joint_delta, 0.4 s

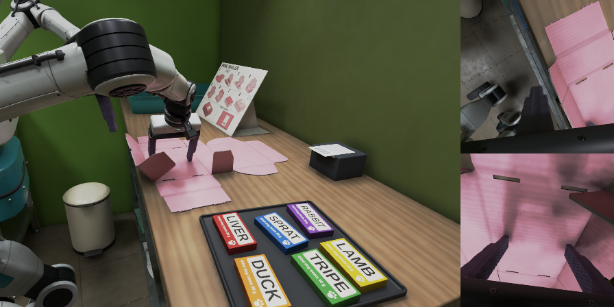R joints 113 30 -119 94 -53 48 144, 502 -35 19, 6 47 -88, -99 13 0, 104. L joints 143 40 -128 127 -67 65 136, 376 165 78, 19 -3 -98, 89 -42 18, 0. Torso joints 267. Base. Camera 224 -789 358, 51 78 -37, 85 -53 5

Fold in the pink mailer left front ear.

R493493486505484490506500 L362484523449363477444500 T499 B500500500
